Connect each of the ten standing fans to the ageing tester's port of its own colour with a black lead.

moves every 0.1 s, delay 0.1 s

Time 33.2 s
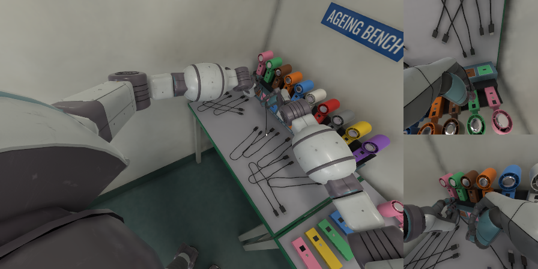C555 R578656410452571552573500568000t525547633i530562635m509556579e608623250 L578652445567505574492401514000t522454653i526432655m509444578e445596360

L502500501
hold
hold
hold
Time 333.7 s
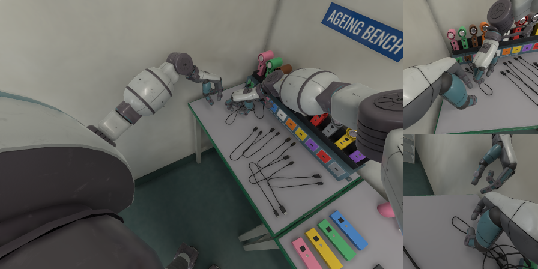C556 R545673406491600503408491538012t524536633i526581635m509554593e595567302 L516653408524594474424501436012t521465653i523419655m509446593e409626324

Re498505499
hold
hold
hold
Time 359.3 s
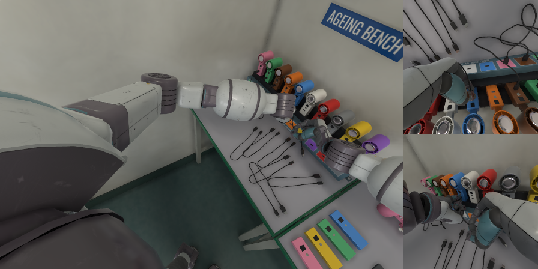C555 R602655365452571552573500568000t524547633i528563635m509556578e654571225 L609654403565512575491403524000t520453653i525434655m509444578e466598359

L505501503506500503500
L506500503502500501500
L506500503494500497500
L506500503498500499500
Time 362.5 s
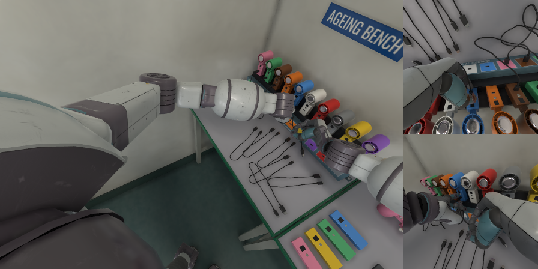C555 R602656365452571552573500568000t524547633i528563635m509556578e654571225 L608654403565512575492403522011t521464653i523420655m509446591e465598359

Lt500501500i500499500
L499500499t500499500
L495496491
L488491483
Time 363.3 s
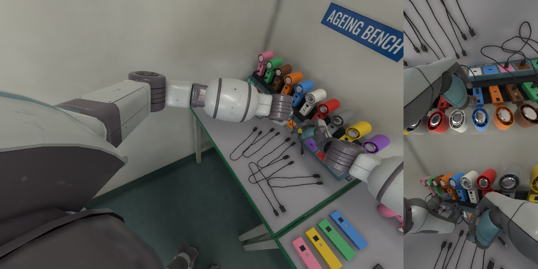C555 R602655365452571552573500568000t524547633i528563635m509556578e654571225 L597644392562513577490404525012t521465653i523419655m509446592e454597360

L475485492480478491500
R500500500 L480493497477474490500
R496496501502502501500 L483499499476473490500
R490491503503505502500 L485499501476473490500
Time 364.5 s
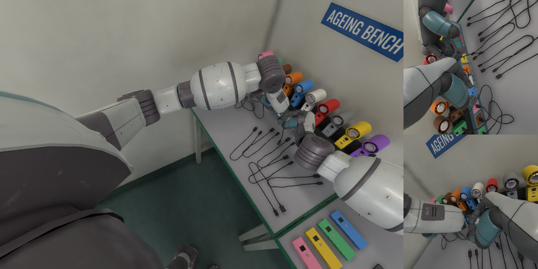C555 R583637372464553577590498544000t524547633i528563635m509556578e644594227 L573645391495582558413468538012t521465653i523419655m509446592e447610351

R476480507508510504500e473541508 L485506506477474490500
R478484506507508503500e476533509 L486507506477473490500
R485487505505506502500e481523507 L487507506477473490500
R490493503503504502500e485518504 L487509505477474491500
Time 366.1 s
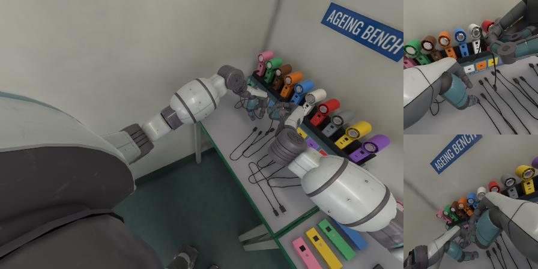C555 R574629375472542586595500531000t524548633i528563635m509556578e633610230 L566659387519594471414502450012t521465653i523419655m509446592e440631331

hold
hold
hold
hold
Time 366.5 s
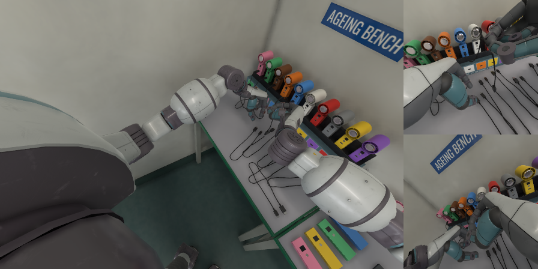C555 R574629374472542586595500531000t524548633i528563635m509556578e633610230 L566659387519594471413502450012t521465653i523419655m509446592e440631331

hold
hold
R502500501500495500500
R505500502500489500500
R509500504500483500500
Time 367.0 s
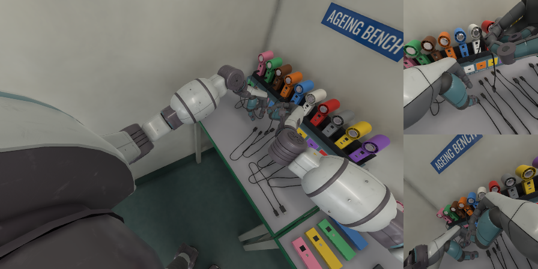C555 R573629375470542586594500533000t524548633i528563635m509556578e634609229 L566659387519594471413502450012t521465653i523419655m509446592e440631331

R510500504500478500500e525469485
R511500505500474500500e528461488
R511500506499471500500e527455493
R511499506499470500500e525450502
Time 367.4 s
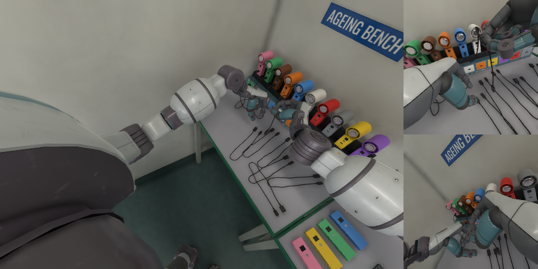C555 R576629376444542571579499562000t524548633i528563635m509556578e645594224 L566659387519594471413502450012t521465653i523419655m509446592e440631331

R511498507500470500500
R512500506500471500500
R511499507499473501500
R510497507499476500500
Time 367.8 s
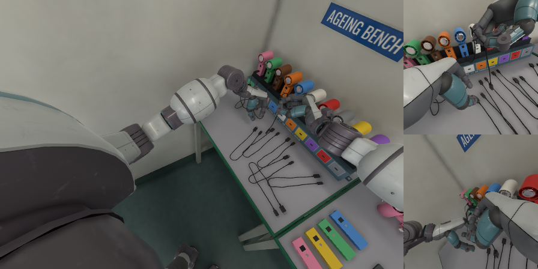C555 R579629378421542544548499588000t524548633i528563635m509556578e651573232 L566659387519594471413502450012t521465653i523419655m509446592e440631331

R508498506499479500500 L500500500
R506499504499484499500 L506500500499503500500
R504499502500489499500 L515499501499507500500
R502499501e497487512 L527498502499512499500
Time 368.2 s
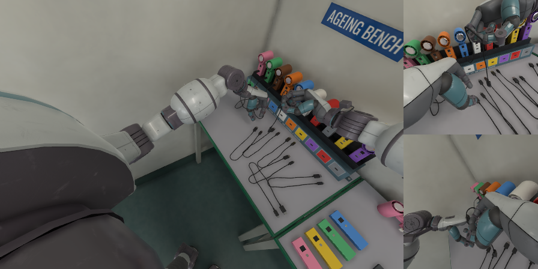C556 R581629379412542522524500597000t524548633i528563635m509556578e651560243 L567659387518594470412502452012t521465653i523419655m509446592e443630332

R502501500500498500500e499493506 L535501502498515500500
Re500496503 L540503497498517500500
L540507491498517500500
L529512485499511499500
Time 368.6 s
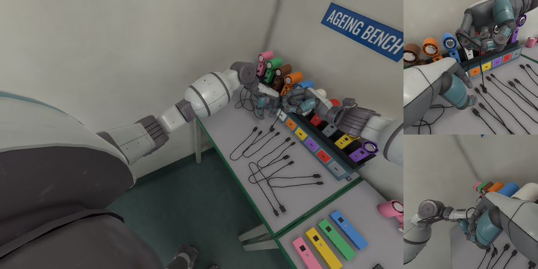C555 R581629379411542519521500598000t524548633i528563635m509556578e650558244 L581660387511593464404501472012t521465653i523419655m509446592e460625338

L514515481500505500500
L502518482
L499514487
L497507494
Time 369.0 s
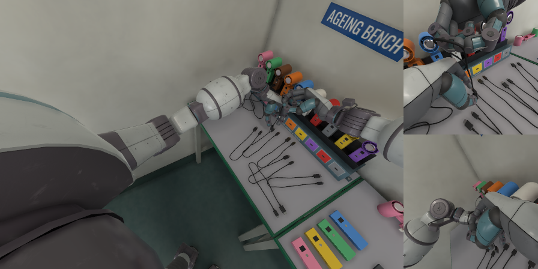C555 R581629379411542519521500598000t524548633i528563635m509556578e650558245 L587666380508593463402501480012t521464653i523419655m509446592e463627335

L494504498
L492501500
L492500500
L495500500
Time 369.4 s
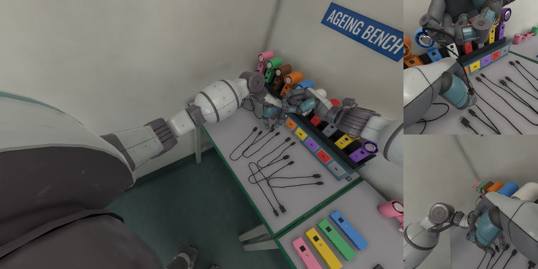C556 R581629379411542519521500598000t524548633i528563635m509556578e650558244 L584667379508593463402501479012t521464653i523419655m509446592e460628334

hold
hold
hold
hold
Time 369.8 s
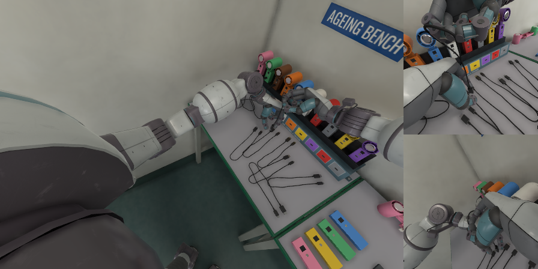C555 R581629379411542519521500598000t524548633i528563635m509556578e650558245 L583667379509593463402501479012t521464653i523419655m509446592e460628335

hold
L502499501500504500500t500499500
L504498501499509501500t500495500i500504500
L506498502499511503500
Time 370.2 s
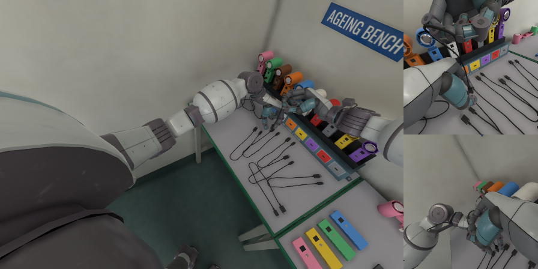C555 R581629379411542519521500598000t524548633i528563635m509556578e651558245 L584667379508593463402501481012t521464653i523419655m509446592e460628335

L506499502499511503500t500496500i500504500
L505499502499511503500t500496500i501504500
L505498501499511503500t500496500i501504500
L503498501500507502500t500496500i501504500
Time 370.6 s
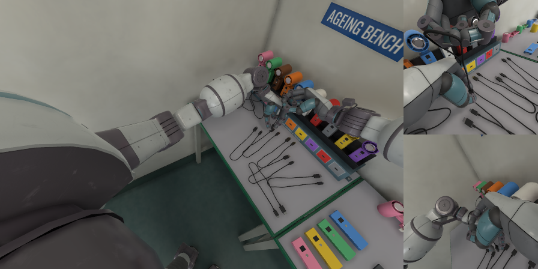C555 R581629379411542519521500598000t524548633i528563635m509556578e650558244 L585666380498592461400497499002t522458653i524425655m509446592e470621340

Lt500496500i500504500
Lt500496500i500504500
Lt500498500i500502500
Lt500494498i501506498m500500499
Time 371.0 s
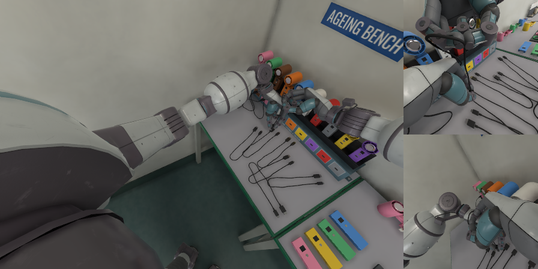C555 R581629379411542519521500598000t524548633i528563635m509556578e650558244 L586666380495592461400496503000t522455654i524428655m509446592e472620341

Lt501487496i502513496m500500496
Lt501482494i503517494
R500500500500502500500t502509496i502492495m500500501 Lm500500496
R500501500503508499500t501499499i500503499m500499505 Lm500500496
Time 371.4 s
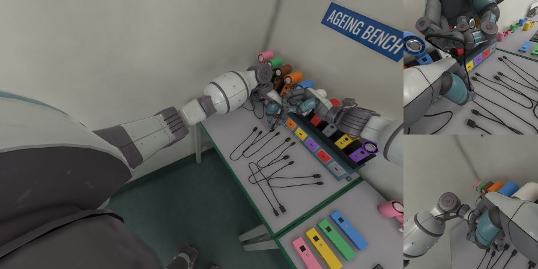C555 R581629379412542519521500598000t524548633i528563635m509556578e650558244 L586666380495592461400496503000t521453653i524430655m509446589e472620341

R501502500506513499500t499484504i496521503m500500507 Lm500500496
R503504499507515499500t499475504i495530503m500498510 Lm500500496
R503502499508515499500t500478504i496525503m500499510
R503502500507515498500t500488500i498512500 L501499500m500500496
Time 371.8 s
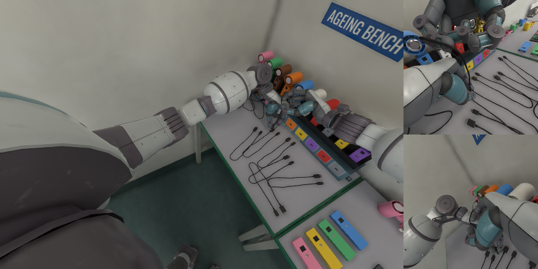C555 R582629380417542537537492593022t524529637i525588638m509554588e650576232 L586666380495592461400496503000t521453653i525430655m509446583e472620341

R501504500507515499500
R502503501507515499500e474567470
R502505500507516499500e469566473 Lm500499498
R502502501508516499500e463564476
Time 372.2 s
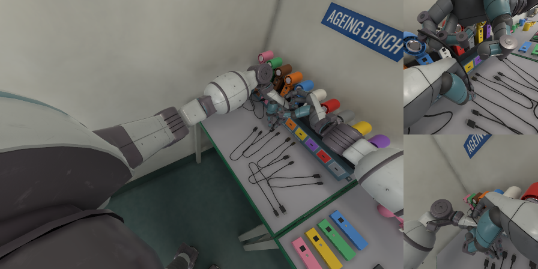C555 R583630381427540556554483582032t524522636i524595638m509554593e642600221 L586666380495592461400496503000t521453653i525430655m509446580e472620341

R500504500509517499500
R503502498508515499500
R507500491505509500500e476531481
R514494484502504500500e499505480
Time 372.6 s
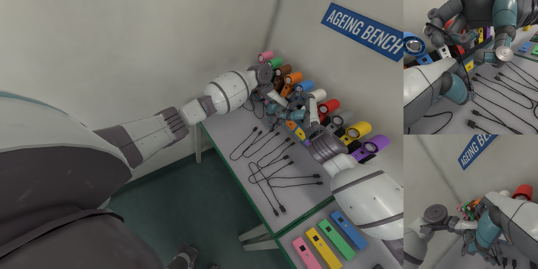C555 R585631381441535573569475568032t524522636i524595638m509554593e628620213 L586666380495592461400496503000t521453653i525430655m509445579e472620341

R519491475e511491473
R522497469497501500500e519482469 L500501498501502500500
R522505469492501499500e529466475 L498496497506506501500
R518520476485501497500e533457489 L495492496511512501500
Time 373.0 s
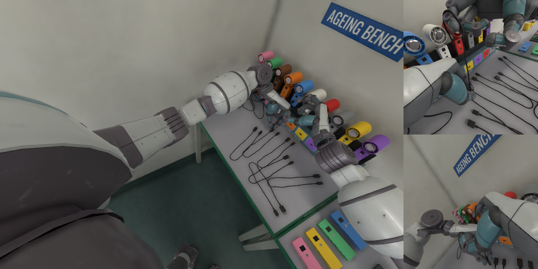C555 R593629371443536574571476566032t524522636i524595638m509554593e636613202 L586666380494592462400496504000t521453653i525430655m509445579e471620341

R511534491478502495500e527462509 L493488495515517502500
R504537502477502495500e518472522 L492490494515517502500
R499523504485501497500e510484519 L495494497509511502500
Re505491508 L498497500
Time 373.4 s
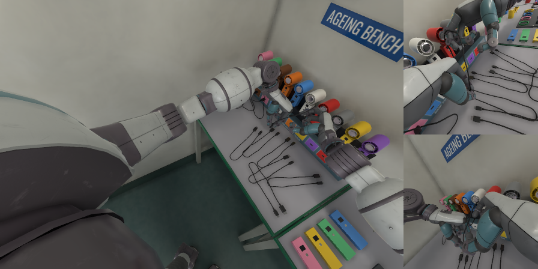C555 R597642367448558563572490569032t524522636i524595638m509554593e643602207 L583662378486598484403491524000t521453653i525430655m509445579e469617344

R500500499
hold
hold
hold
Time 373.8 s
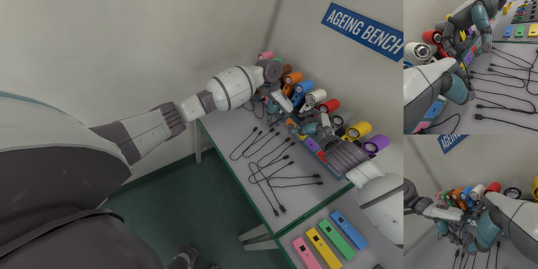C555 R597643367448559562572491569032t524522636i524595638m509554593e644601207 L583662379485598484404490525000t521453653i525430655m509445579e469617345

R499512504493501498500 L495494497510511501500
R499522506487502497500 L491486493520521502500
R499521507487502497500e504487525 L488482490525527502500
R500516504491501498500e503490518 L487485490525527503500
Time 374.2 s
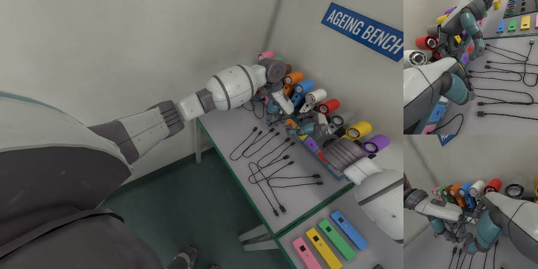C555 R597647368450565557572495569032t524522636i524595638m509554593e644599211 L581659378483599500408484537000t521453653i525430655m509445579e467616346

R499508502495500499500 L486486490525527504500
L487484491524527504500
L487486492524528503500
L486488493524527503500
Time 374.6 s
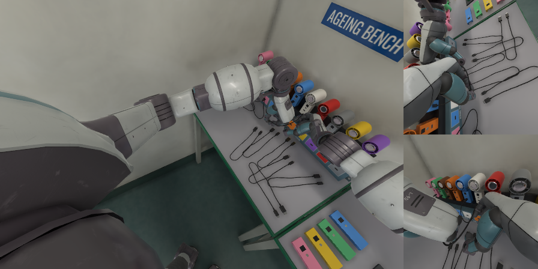C555 R597652369452571552573500569032t524522636i524595638m509554593e645597216 L575652375488589545432460561000t521453653i525430655m509445579e458610351

L486489494524527503500
L486489495524527504500
L486490495524527504500
L486491496524527503500
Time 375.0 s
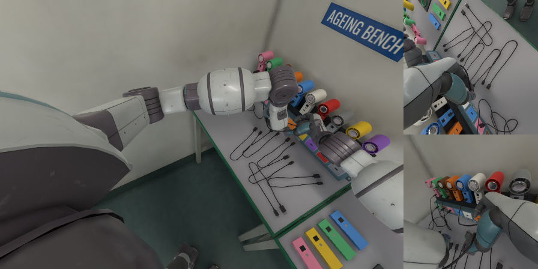C555 R597652369452571551573500569032t524522636i524595638m509554593e645597216 L571646374508567573459435564000t521453653i525430655m509445579e448605355

L487492498524527503500
L487494501525527503500
L488496503525527503500
L490500506524526503500
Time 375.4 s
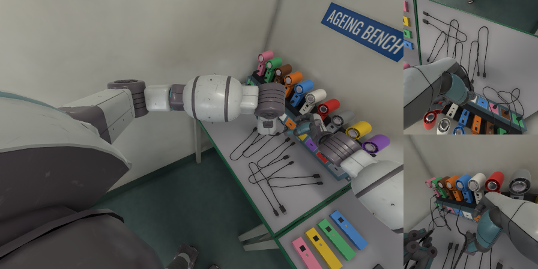C555 R597652369452571551573500569032t524522636i524595638m509554593e645597216 L567642374537540584485414548000t521453653i525430655m509445579e436600357

L497509513522525503500
L503517519519522503500
L504514515512514501500
L502506507505505500500
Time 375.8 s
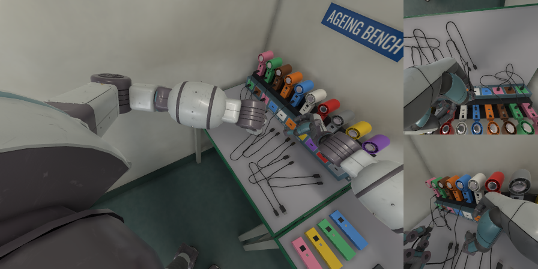C555 R597652369452571551573500568032t524522636i524595638m509554593e645597216 L567645380562518576501403523000t521453653i525430655m509445579e427596357

hold
hold
hold
hold
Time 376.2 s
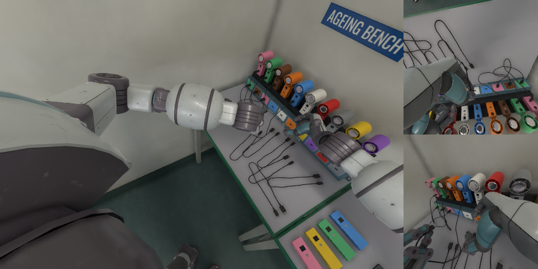C555 R597652369452571551573500568032t524522636i524595638m509554593e645597216 L567645380564517575501402521000t521453653i525430655m509445579e427597357

L501500501500500500500
hold
L503505504
L512520516
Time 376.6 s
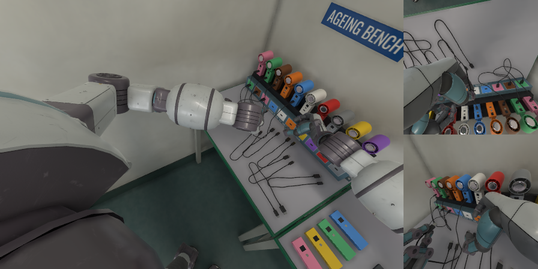C555 R597652369452571551573500568032t524522636i524595638m509554593e645597216 L567646380564517575501402521000t521453653i525430655m509445579e427597357

L520534529
L524541536
L523540539
L520537540
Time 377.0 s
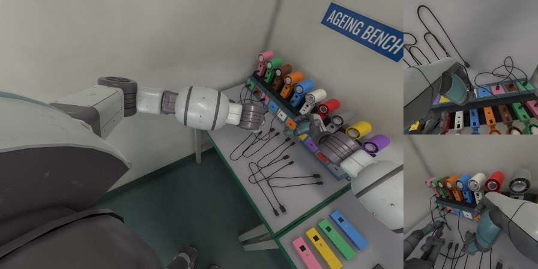C556 R597652369452571551573500568032t524522636i524595638m509554593e645597216 L575659392564516575501402521000t521453653i525430655m509445579e437601356

L518532539
L518526534
L518518526
L516511517
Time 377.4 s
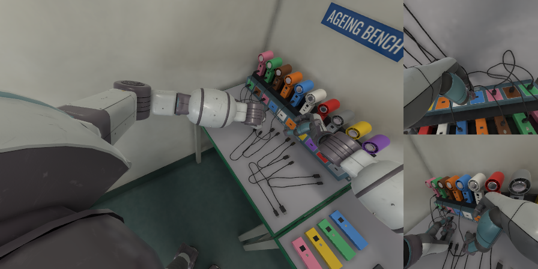C555 R597652369452571551573500568032t524522636i524595638m509554593e645597216 L583671407564516575500402521000t521453653i525430655m509445579e447603356

L512505509
L506502504
hold
hold
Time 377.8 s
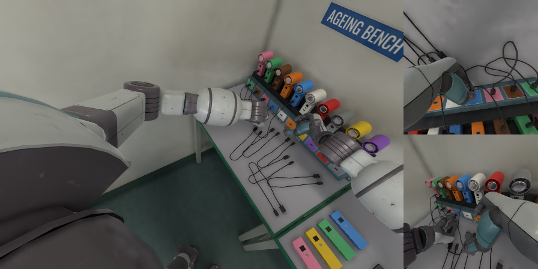C555 R597652369452571551573500568032t524522636i524595638m509554593e645597216 L587673410564517575501402521000t521453653i525430655m509445579e451603356

hold
hold
L502500501499499500500
L503500502498499500500
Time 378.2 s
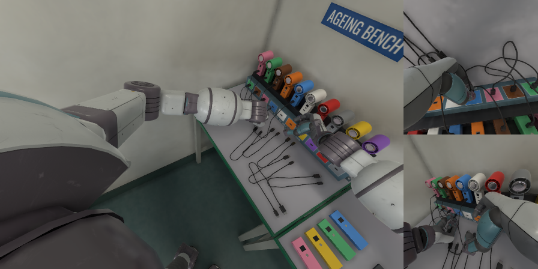C555 R597652369452571551573500568032t524522636i524595638m509554593e645597216 L587673410564517575501402521000t521453653i525430655m509445579e451603356

L504500503498499500500
L503500503498500500500
L503500502
L503500502
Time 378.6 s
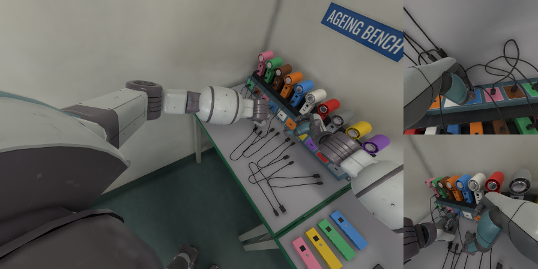C555 R597652369452571551573500568032t524522636i524595638m509554593e645597216 L589673412563519575500403524000t521453653i525430655m509445579e453603357

L503500501
L503500501
L503500501
L504500502
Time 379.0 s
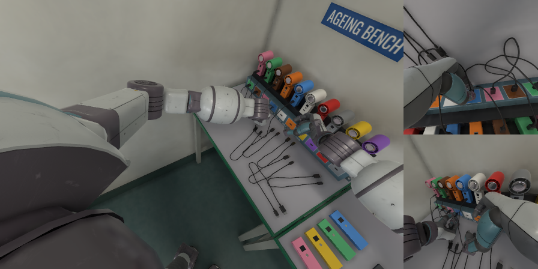C555 R597652369452571551573500568032t524522636i524595638m509554593e645597216 L589674412563519575500403524000t521453653i525430655m509445579e454603357

L504500502
L504500502
L504500502
hold
hold
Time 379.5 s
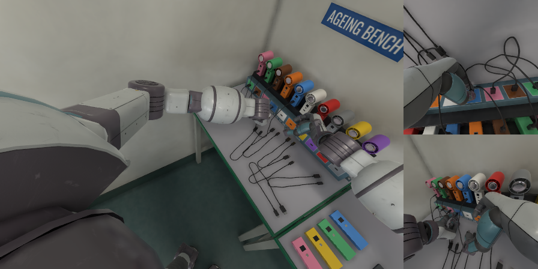C555 R597652369452571551573500568032t524522636i524595638m509554593e645597217 L590674412563519575501403524000t521452653i525430655m509445579e455603357

L504500501503500501500t502481493i503520493
L504500501504500502500t503473489i505527488
L504500501499500499500t503472488i505528487
L504499503493499496500
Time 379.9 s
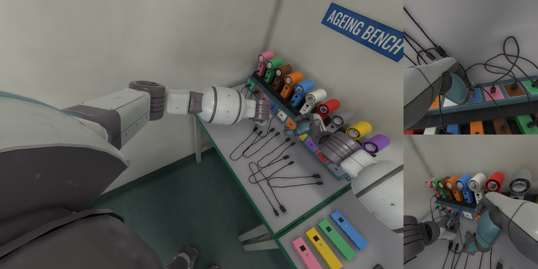C555 R597652369452571551573500568032t524522636i524595638m509554593e645597216 L590674412563518576502402521000t521452653i524430655m509445579e455603356

L504500503498500499500
L504501502505501503500
L505502502502501501500
L505501503495499497500
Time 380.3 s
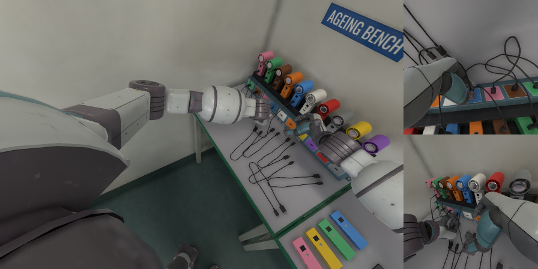C555 R597652369452571551573500569032t524522636i524595638m509554593e646597217 L591674412563518576502402522000t522452653i525430655m509445579e456603356

L504500503498500499500
L504501503505501502500
L505502502502501501500
L505501503495499497500
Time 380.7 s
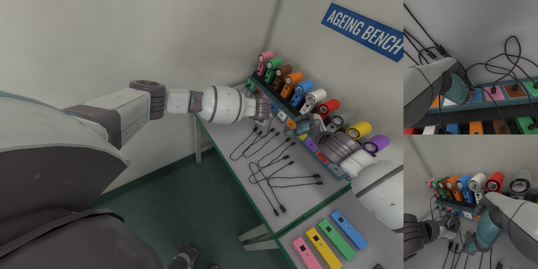C555 R597652369452571551573500568032t524522636i524595638m509554593e646597217 L591674412563518576501402522000t522452653i525430655m509445579e456603356

L504500504499500499500
L504501503506501503500
L505501502504501502500
L505500502498500499500
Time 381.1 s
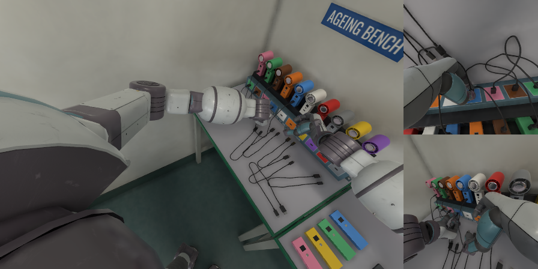C555 R597651369452571551573500568032t524522636i524595638m509554593e646597217 L591674412563518576501402522000t522452653i525430655m509445579e456603356

hold
hold
hold
L504501503503500502500t503468486i505533484
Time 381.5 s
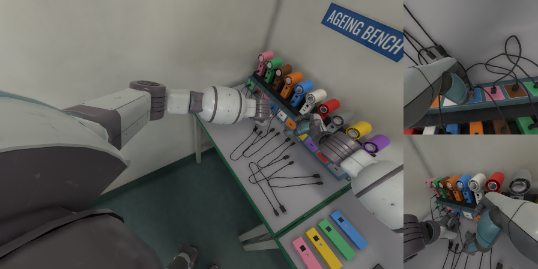C555 R597651369452571551573500568032t524522636i524595638m509554593e646597217 L591674412563519575500403524000t522452653i525430655m509445579e456603356

L504502503505501503500t504465484i506535482
L505501503498500499500t504464483i506536481
L505500504492499495500
L505500504497500498500
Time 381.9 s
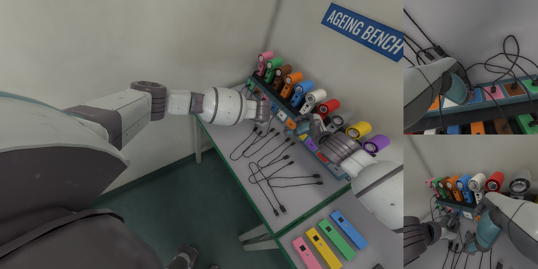C555 R597651369452571551573500568032t524522636i524595638m509554593e645597217 L591674413563519576500403524000t522452653i525430655m509445579e456603357

L505502503506501503500
L506502503502501502500
L506500503494499497500
L506500504498500499500
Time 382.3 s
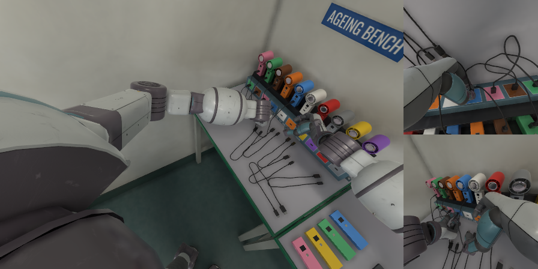C555 R597652369452571551573500568032t524522636i524595638m509554593e645597217 L591674413563519575501403524000t522451653i525430655m509445579e456603357

L506502503506501503500
L506501503502501501500
L507500504494499497500
L506500505498500499500
